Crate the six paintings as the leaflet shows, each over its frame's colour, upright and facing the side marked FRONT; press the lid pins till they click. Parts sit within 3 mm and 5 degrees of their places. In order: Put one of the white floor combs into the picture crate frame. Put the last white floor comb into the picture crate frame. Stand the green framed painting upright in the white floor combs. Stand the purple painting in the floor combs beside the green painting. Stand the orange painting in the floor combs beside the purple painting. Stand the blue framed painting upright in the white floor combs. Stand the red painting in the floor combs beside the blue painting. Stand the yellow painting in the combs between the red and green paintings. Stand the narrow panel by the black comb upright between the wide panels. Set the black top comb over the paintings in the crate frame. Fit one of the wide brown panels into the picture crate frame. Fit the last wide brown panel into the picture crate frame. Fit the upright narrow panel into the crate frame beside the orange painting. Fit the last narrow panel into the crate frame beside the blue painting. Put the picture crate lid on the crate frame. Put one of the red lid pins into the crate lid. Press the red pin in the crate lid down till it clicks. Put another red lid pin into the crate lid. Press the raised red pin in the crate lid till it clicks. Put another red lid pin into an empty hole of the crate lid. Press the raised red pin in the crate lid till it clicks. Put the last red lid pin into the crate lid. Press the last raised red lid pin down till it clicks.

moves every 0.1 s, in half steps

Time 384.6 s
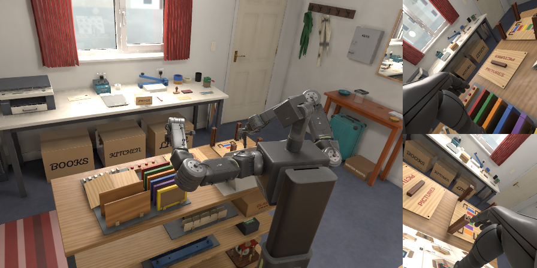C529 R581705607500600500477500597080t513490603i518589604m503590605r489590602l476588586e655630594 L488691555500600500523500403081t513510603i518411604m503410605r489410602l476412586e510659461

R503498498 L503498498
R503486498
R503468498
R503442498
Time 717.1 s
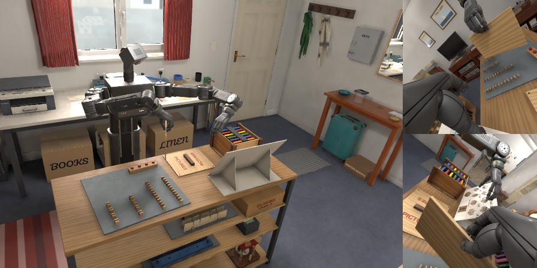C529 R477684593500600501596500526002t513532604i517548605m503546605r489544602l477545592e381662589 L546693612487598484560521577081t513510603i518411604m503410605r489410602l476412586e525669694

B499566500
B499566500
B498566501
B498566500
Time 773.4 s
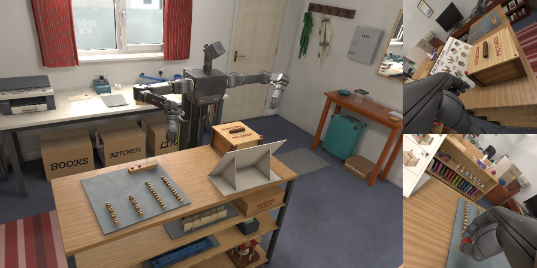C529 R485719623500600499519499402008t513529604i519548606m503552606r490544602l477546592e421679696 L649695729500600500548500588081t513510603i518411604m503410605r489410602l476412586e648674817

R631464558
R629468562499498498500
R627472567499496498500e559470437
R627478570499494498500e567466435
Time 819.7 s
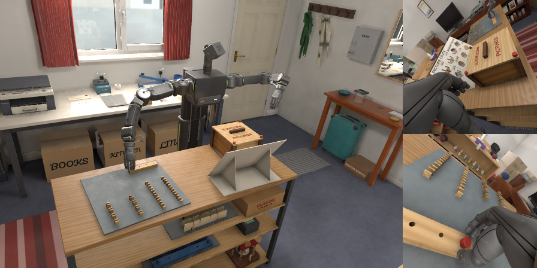C529 R426757600500600500526500403029t512518604i518560605m503560605r489561602l477562592e425684690 L649695729500600500548500588081t513510603i518411604m503410605r489410602l476412586e649675817

hold
Rt500503500i500497500m500497500r500497500l500497500
Rt500505500i500494500m500495500r500495500l500495500
Rt500505500m500495500r500495500l500495500
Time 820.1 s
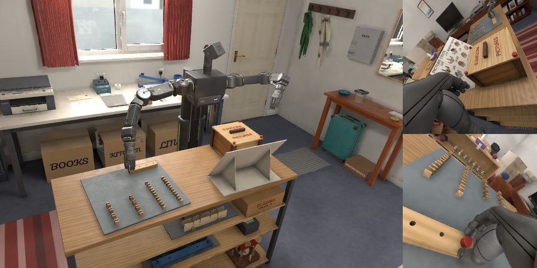C529 R426757600500600500526500403023t512521604i518557606m503557605r489558602l477559592e426684690 L649695729500600500548500588081t513510603i518411604m503410605r489410602l476412586e649675817

Rt500505500i500494500m500495500r500495500l500495500
Rt500504500i500494500m500495500r500495500l500495500
Rt500504500i500494500m500495500r500495500l500495500
Rt500504500i500494500m500495500r500495500l500494500
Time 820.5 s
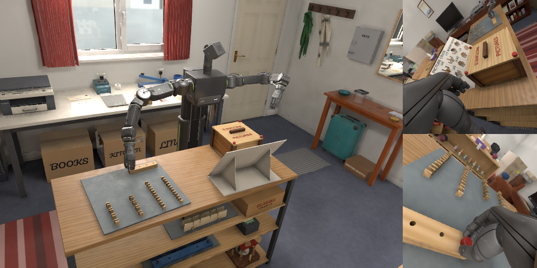C529 R426757600500600500526500403013t513526605i518551606m503552606r489552602l477553592e426684690 L649695729500600500548500588081t513510603i518411604m503410605r489410602l476412586e649675817

Rt500501500i500499500r500495500l500494500
Rt500505498i499496498m500499499r500494500l500494500
Rt501511496i499493497m500498498
Rt502515495i499491497m500496498
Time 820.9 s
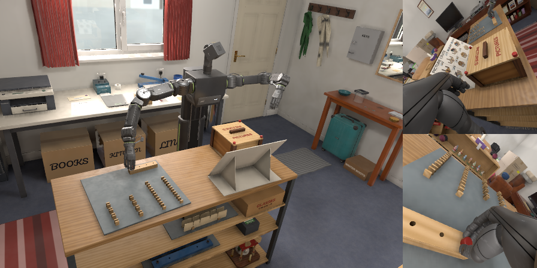C529 R426757600500600500526500403011t513527604i518550605m503551605r489546602l476547592e426684690 L649695729500600500548500588081t513510603i518411604m503410605r489410602l476412586e649675817

hold
Rt501513496m501495498r500499500
Ri499490497
hold
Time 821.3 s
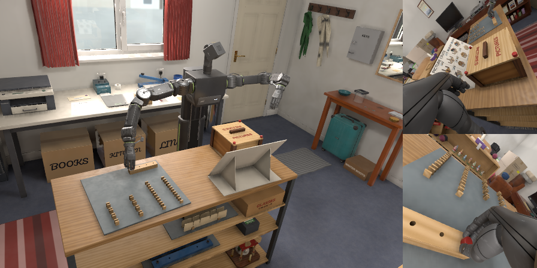C529 R426757600500600500526500403010t513528604i518550606m503551605r489545602l476546592e426684690 L649695729500600500548500588081t513510603i518411604m503410605r489410602l476412586e649675817

hold
R498486501
R499466503
R504434507
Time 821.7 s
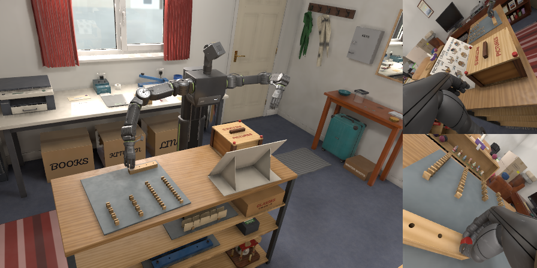C529 R426754600500600500526500403010t513528604i517549606m503551605r489545602l476546592e425684691 L649695729500600500548500588081t513510603i518411604m503410605r489410602l476412586e649675817

R512408511500498500500
R528390525500494500500
R544382538499488498500
R563386552499482498500
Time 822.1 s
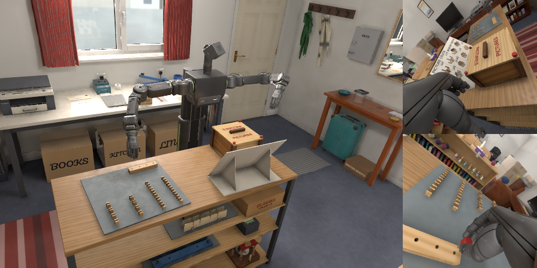C529 R431737604500600500530500404010t513528604i517549606m503551605r489545602l476546592e420681697 L649695729500600500548500588081t513510603i518411604m503410605r489410602l476412586e649675817

R578396564498478501500
R592410576498474501500
R602422584500470500500e476500547
R608434589500464500500e480502542
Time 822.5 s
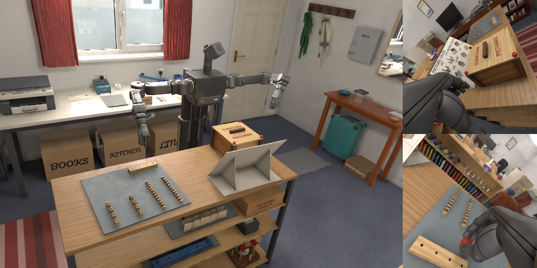C529 R446723615499600499543499410010t513528604i517549606m503551605r489545602l476546592e415680707 L649695729500600500548500588081t513510603i518411604m503410605r489410602l476412586e649675817

R612444592502462499500e486504533
R615452592501458497500e491502527
R616460594501456497500e495502518
R617466595501452497500e497502507
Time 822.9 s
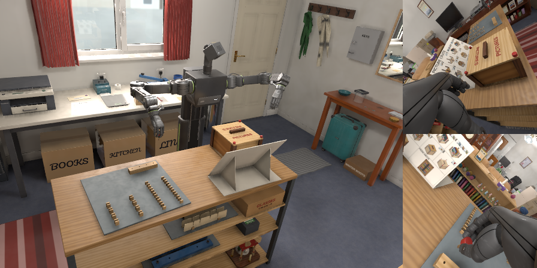C529 R464715629500600498561499421010t513528604i517549606m503551605r489545602l476546592e413680712 L649695729500600500548500588081t513510603i518411604m503410605r489410602l476412586e649676817

R617472595502450499500e502502499
R616480594502448499500e504500488
R615484592502448499500e507500481
R611488590503448498500
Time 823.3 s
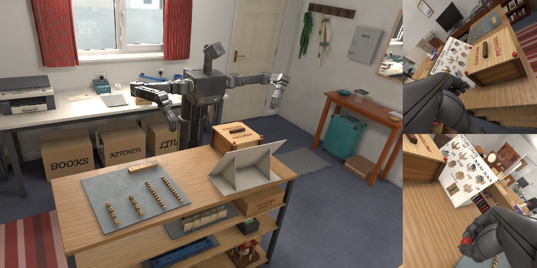C529 R482711643500600498580499440010t513528604i517549606m503551605r489545602l476546592e413680711 L649695729500600500548500588081t513510603i518411604m503410605r489410602l476412586e649675817

R607492588502446496500
R603496585502446496500
R600500583501446497500
R597500580502446499500
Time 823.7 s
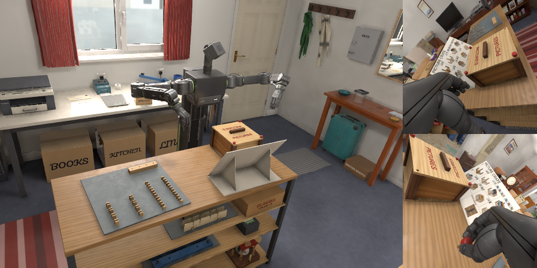C529 R498710656501600498594498465010t513528604i517549606m503551605r489545602l476546592e415680706 L649695729500600500548500588081t513510603i518411604m503410605r489410602l476412586e649675817

R595500576502446499500
R592502576502446499500
R589502574502448499500
R588502572501448497500
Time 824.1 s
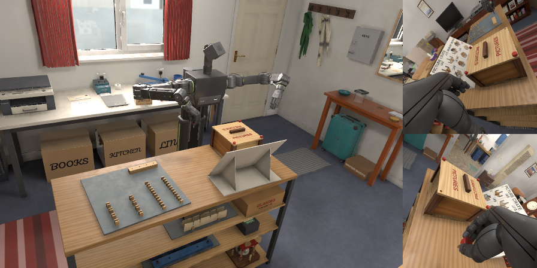C529 R513709667501600498600499494010t513528604i517549606m503551605r489545602l476546592e421679696 L649695729500600500548500588081t513510603i518411604m503410605r489410602l476412586e649675817

R584502570502448496500
R583502568501448497500
R579502566502448499500e572488427
R578502564502448499500e573484429
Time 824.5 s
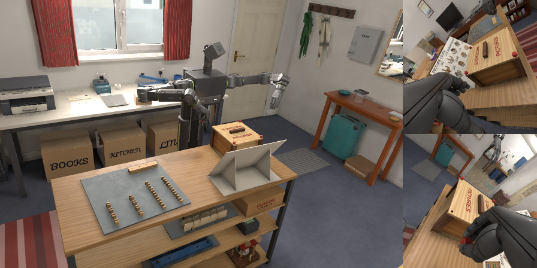C529 R527709678502600499597498522010t513528604i517549606m503551605r489545602l476546592e430678685 L649695729500600500548500588081t513510603i518411604m503410605r489410602l476412586e649675817

R575502563502448499500
R574502562502448499500
R570502559500450500500t500512496i500491496
R565506556499454498500
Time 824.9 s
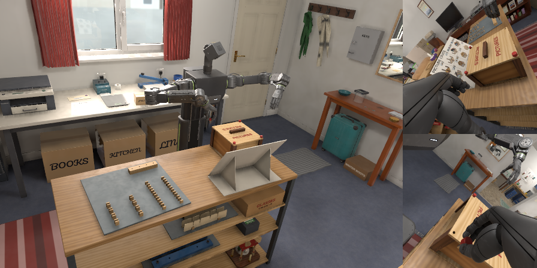C529 R539709687502600500587498549010t512528604i518549606m503551605r489545602l476546592e443676674 L649695729500600500548500588081t513510603i518411604m503410605r489410602l476412586e648675817

R558514548501458497500
R543526536501468497500
R527536523502480499500
R512542514
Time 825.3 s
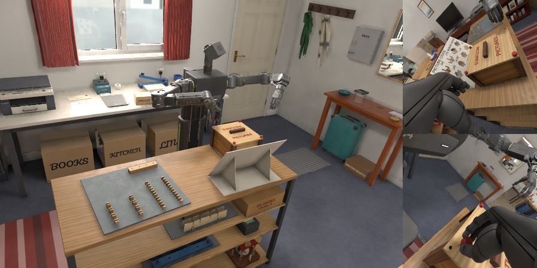C529 R546713692502600501578497563010t512527604i518549605m504551605r489545602l476546592e454677668 L650695729500600500548500588081t513510603i518411604m503410605r489410602l476412586e648675817

R503540508500496500500
R498528504
hold
hold
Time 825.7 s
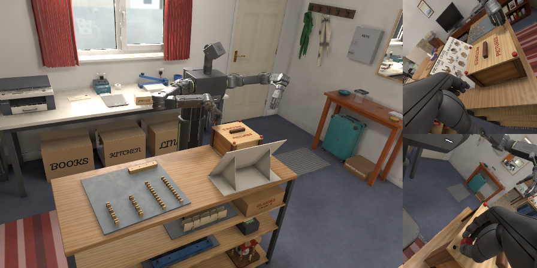C529 R546717693502600501577498564010t512527604i518549605m504551605r489545602l476546592e455679667 L649695729500600500548500588081t513510603i518411604m503410605r489410602l476412586e648675817

R498504501
hold
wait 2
Rt502513496i499492498m500495498
R496502501
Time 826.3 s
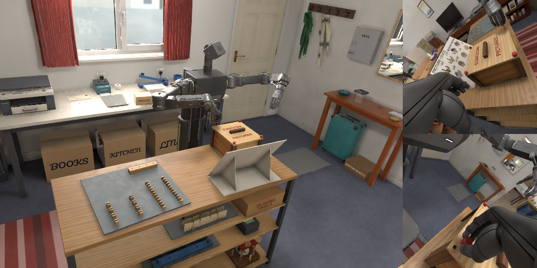C529 R546718693502600501577498564010t512528604i518549606m503551605r489545602l476546592e455679667 L649695729500600500548500588081t513510603i518411604m503410605r489410602l476412586e648675817

hold
hold
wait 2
R497504502
R497506502
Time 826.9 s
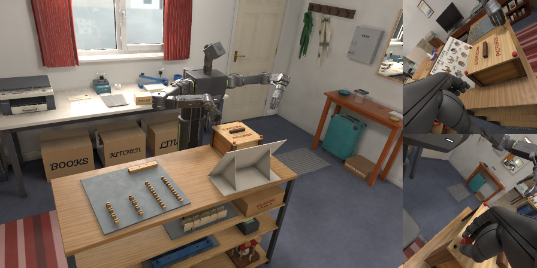C529 R546718693502600501577498564010t512528604i518549606m503551605r489545602l476546592e455679668 L649695729500600500548500588081t513510603i518411604m503410605r489410602l476412586e648675817

R496508505
R496510505
R498514504
R498514501
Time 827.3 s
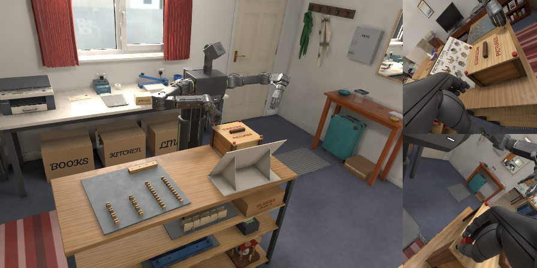C529 R546719693502600501577498564010t512528604i518549606m503551605r489545602l476546592e455680668 L649695729500600500548500588081t513510603i518411604m503410605r489410602l476412586e648675817

R498516501500498500500e501498497
R498514501e502498499
R498514501e502498499
R498514501e502500499
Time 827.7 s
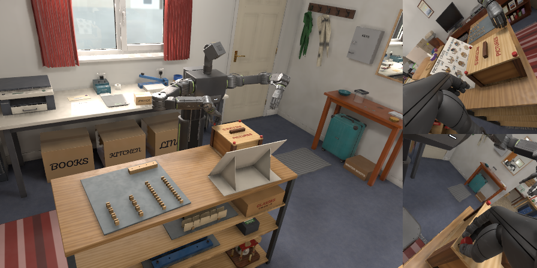C529 R546721693502600501577497564010t512528604i518549606m503551605r489545602l476546592e455680668 L649695729500600500548500588081t513510603i518411604m503410605r489410602l476412586e648675817

R498516501
R498518501
hold
R497514499
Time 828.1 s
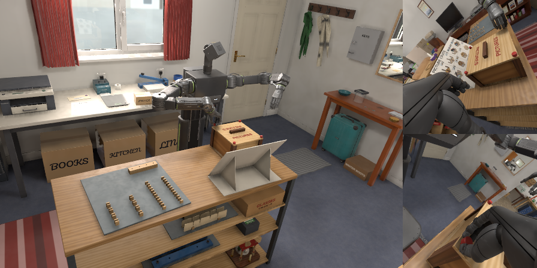C529 R546723693502600501577498564010t513528604i518549606m503551605r489545602l476546592e455681667 L649695729500600500548500588081t513510603i518411604m503410605r489410602l476412586e649675817

hold
hold
hold
R498502501
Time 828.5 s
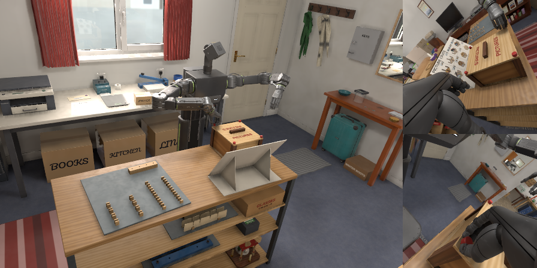C529 R546723693502600501577498564010t513528604i518549606m503551605r489545602l476546592e455681668 L649695729500600500548500588081t513510603i518411604m503410605r489410602l476412586e648675817

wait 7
Rt501509498i499494498m500497499
Rt500502499i500498499m500499499
Rt500499500i500501500m500501500r500501500l500501500
Rt500499500i500501500m500501500r500502500l500502500
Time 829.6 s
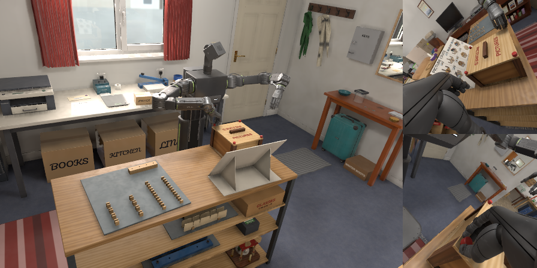C529 R546723693502600501577498564012t513526604i518550606m503552605r489545602l477547592e455681667 L649695729500600500548500588081t513510603i518411604m503410605r489410602l476412586e648675817

Rt500498500i500502500m500502500r500503500l500503500
Rt500498500i500503500m500503500r500503500l500503500
Rt500494500i500508500m500506500r500508500l500507500
Ri500508499r500512500l500508500
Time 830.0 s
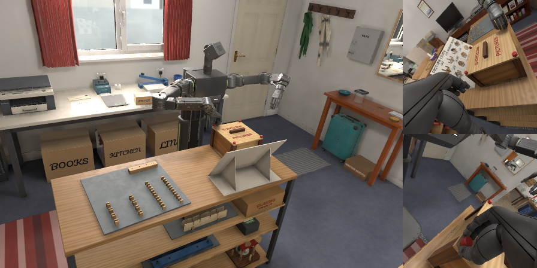C529 R546723693502600501577498564021t512522604i518555606m503556605r489551602l477552592e455681667 L649695729500600500548500588081t513510603i518411604m503410605r489410602l476412586e648675817

Rl500508500
Rt500499500i499502500l500507500
R497500502
R497494502
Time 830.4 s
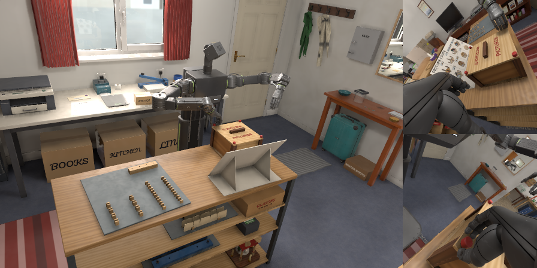C529 R546723693502600501577498564026t512520604i517559606m503559605r489559602l477560592e455681667 L649695729500600500548500588081t513510603i518411604m503410605r489410602l476412586e648675817

R498488501
R502484503498500501500
R508484505496500505500
R519490511490500511500
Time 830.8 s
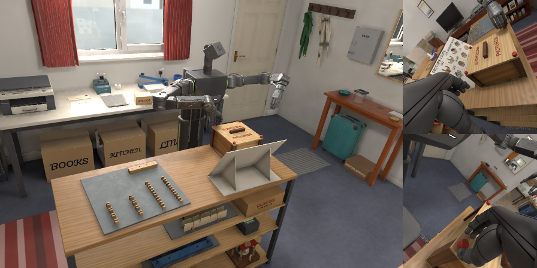C529 R546720694501600500577500564026t512520604i517559606m503559605r489559602l477560592e456680667 L649695729500600500548500588081t513510603i518411604m503410605r489410602l476412586e648675817

R528496517486502519500
R529502519484500520500
R525506517487500516500
R515510512
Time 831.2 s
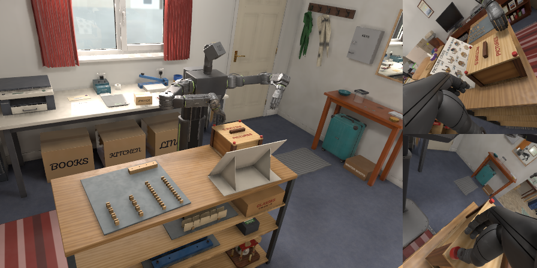C529 R551720696491599493576512564026t512520604i517559606m503559605r489559602l477560592e466676664 L650695729500600500548500588081t513510603i518411604m503410605r489410602l476412586e648675817

R506512506
R499514503
R497518499
R497522499500500500500
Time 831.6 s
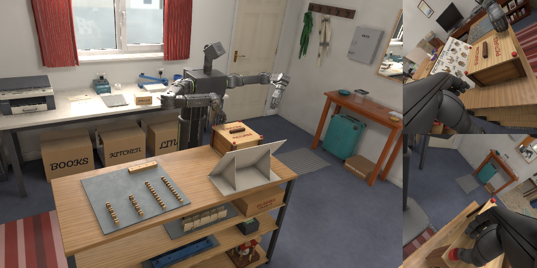C529 R552721696489599491576514563026t513520604i517559606m503559605r489559602l477560592e469676663 L649695729500600500548500588081t513510603i518411604m503410605r489410602l476412586e648675817

R498524497
R497528495t500499501
R497530495
R494534494
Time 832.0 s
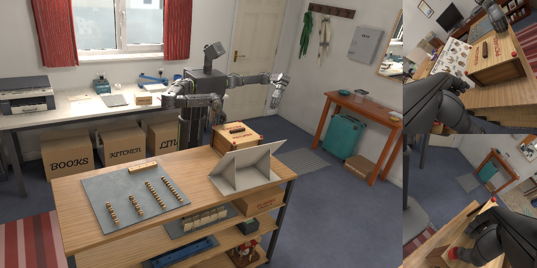C529 R552722696489599490576515563025t514521604i517559606m503559605r489559602l477560592e470676663 L649695730500600499548500588081t513510603i518411604m503410605r489410602l476412586e649675817

R494536494
Rt498500501
hold
Rt497502501
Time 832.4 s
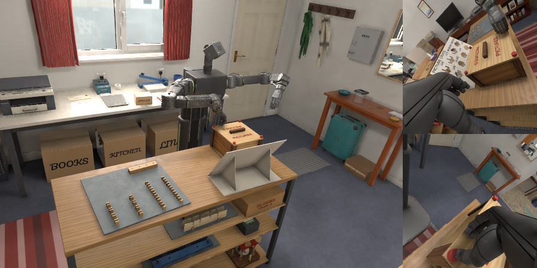C529 R552723696488599490576516563028t514518605i517559606m503559605r489559602l477560592e470677663 L650695730500600500548500588081t513510603i518411604m503410605r489410602l476412586e649675817

hold
R495524496t497503501
Rt497504500
hold
